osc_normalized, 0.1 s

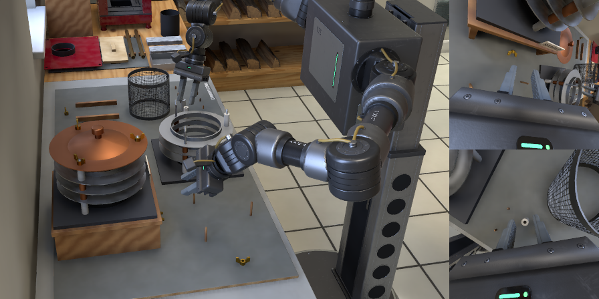R 461 -339 79, 26 27 -93, 72 -70 0, 34. L 555 224 138, 47 -52 -71, -14 -84 52, 30. Base. Camera 770 1452 1019, -21 -82 -53, -97 22 3

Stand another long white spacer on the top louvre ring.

[0.000, 0.000, 0.000, 0.000, 0.000, 0.000, 0.37, 0.000, 0.000, 0.000, 0.000, 0.000, 0.000, 0.46, 0.000, 0.000, 0.000]
